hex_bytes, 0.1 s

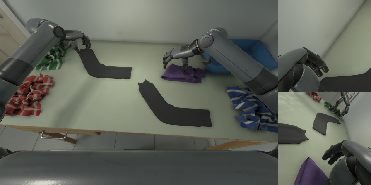R 182 504 441, -3 100 2, -94 -3 34, 75, tips 17 1 123, 28 92 125, 6 92 124, -17 92 121. L -307 489 561, 6 100 8, -50 10 -86, 43, tips 17 -17 123, 26 -76 125, 6 -77 124, -15 -77 121. Base. Head 0 60. Camera 1369, 0 87 50, 100 0 0

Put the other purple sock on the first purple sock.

7FC8178678298068083948008008008008008008008008008008008008008008008008008008BA800800800800800800800800800800800800800800800800800
